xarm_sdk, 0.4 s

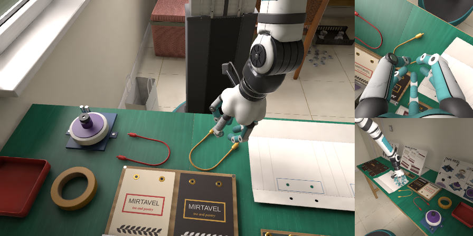R 535 -84 109, -13 -20 -97, 58 78 -23, 30, tips 0 -23 146, 22 -7 146, 14 18 146, -13 18 146, -22 -7 146. Base. Camera 929 -216 615, -66 1 -76, 5 100 -3
arm.set_servo_cartesian([534.7, -83.6, 108.6, -166.4, 0.9, 143.3])
arm.set_gripper_position(160)
arm.move_thumb(0.0, -23.2, 146.4)
arm.move_index(21.6, -7.0, 146.3)
arm.move_middle(13.8, 18.4, 146.4)
arm.move_ring(-12.9, 18.3, 146.4)
arm.move_little(-21.6, -7.0, 146.3)
base.move(0.0, 0.0, 0.0)

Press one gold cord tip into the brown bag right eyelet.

arm.set_servo_cartesian([550.6, -66.2, 86.2, -176.3, -5.1, 119.8])
arm.set_gripper_position(162)
arm.move_thumb(0.0, -22.6, 146.8)
arm.move_index(21.9, -7.1, 146.4)
arm.move_middle(14.0, 18.6, 146.5)
arm.move_ring(-13.0, 18.6, 146.5)
arm.move_little(-22.0, -7.1, 146.4)
base.move(-0.2, 0.2, 0.0)
